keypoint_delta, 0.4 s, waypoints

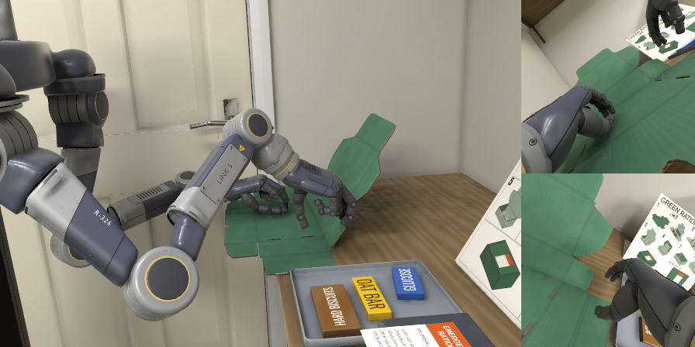R 99 346 886, 9 98 18, 100 -9 -2, 60, tips 15 9 125, 23 84 126, 6 84 125, -10 40 66, -21 39 60. L 20 413 1133, 72 68 -11, -67 73 11, 0, tips 15 -44 120, 24 -60 126, 6 -59 125, -10 -40 66, -21 -39 60. Base. Camera 1247, -2 27 96, 100 6 0

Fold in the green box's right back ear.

R497523520511507457518496468t500500500m501500500r500500499l500500500 L503513498465536505527471495t503545506i500501499m500500500l500500500 B500500500
